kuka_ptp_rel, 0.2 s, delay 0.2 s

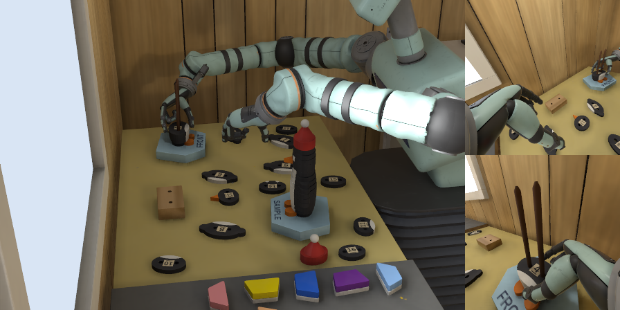R joints 71 67 -47 75 140 -58 20, 665 -220 67, -21 71 -67, 96 28 -1, 40, tips 13 4 105, 13 76 106, 5 38 52. L joints 144 100 -111 123 119 -49 65, 521 200 222, -6 -50 -86, -99 12 0, 47, tips 13 1 105, 13 -80 106, 5 -37 62. Torso joints 100. Base. Camera 625 1424 805, -6 -89 -45, -100 8 -2

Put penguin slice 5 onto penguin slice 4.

R: PTP_REL {A1 1.57, A2 0.95, A3 0.98, A4 -3.80, A5 2.77, A6 -5.37, A7 -0.05}
R: GRIP(55.7)
R: SET_middle({middle_x 0.0, middle_y 0.0, middle_z 3.1})
L: GRIP(46.6)
